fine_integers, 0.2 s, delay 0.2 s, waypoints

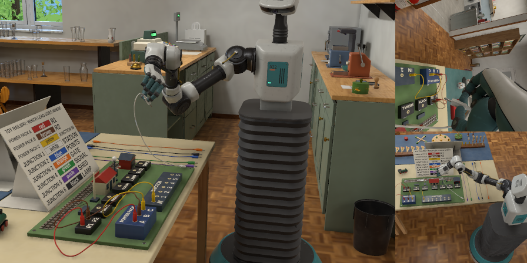R 593 -434 1087, 50 -36 -79, 70 70 12, 0, tips 18 35 106, 19 56 107, 7 45 63, -11 43 56, -22 42 51. Base. Camera 2112 39 1416, -95 -18 -26, -19 98 2
59285,-43433,108664,10047,22751,-1818,44,1799,3473,10582,1862,5565,10745,660,4468,6278,-1053,4329,5555,-2185,4178,5092,0,0,0

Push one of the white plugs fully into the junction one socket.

60639,-42907,106803,10043,22738,-1823,0,1823,4116,10289,1961,4856,10282,657,4467,6291,-1076,4361,5504,-2094,4056,5234,-2,2,-2
